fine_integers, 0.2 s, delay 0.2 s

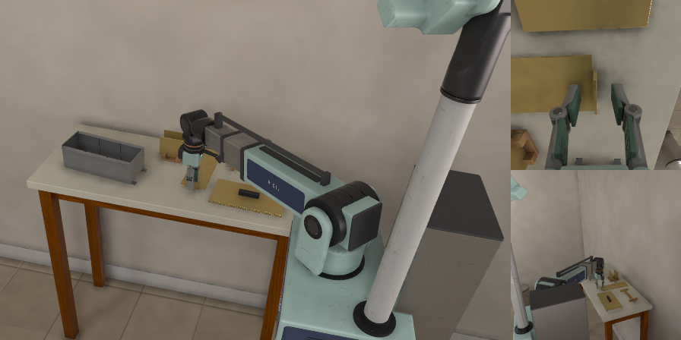R 489 -423 30, 0 0 -100, 5 100 0, 38. Base. Camera 193 886 1050, 6 -81 -58, -98 -15 11
48934,-42305,2991,-724,-31378,24,3820,0,0,0

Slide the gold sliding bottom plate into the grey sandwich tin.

48948,-42309,2090,-727,-31468,25,22,5,0,0
